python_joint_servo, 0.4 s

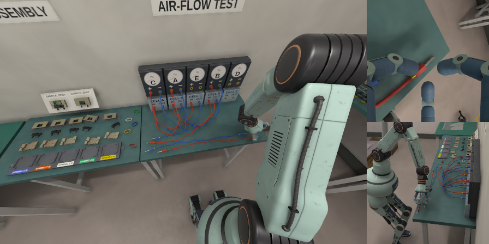R joints 22 30 122 95 -32 28, 354 -310 59, 1 -62 -79, -87 -40 30, 27, tips 0 -22 133, 19 11 133, -19 11 133. Torso joints 254. Base. Head -10 54. Camera 47 197 693, 58 -10 -81, -17 -98 0
arm.servo_j([0.385, 0.517, 2.138, 1.666, -0.550, 0.486])
arm.gripper.move(0.027)
arm.move_thumb(0.000, -0.022, 0.133)
arm.move_index(0.019, 0.011, 0.133)
arm.move_middle(-0.019, 0.011, 0.133)
torso.move(0.254)
base.move(0.000, 0.000, 0.000)
head.move(-0.175, 0.943)

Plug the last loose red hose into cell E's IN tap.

arm.servo_j([0.384, 0.552, 2.122, 1.656, -0.558, 0.501])
arm.gripper.move(0.028)
head.move(-0.177, 0.940)
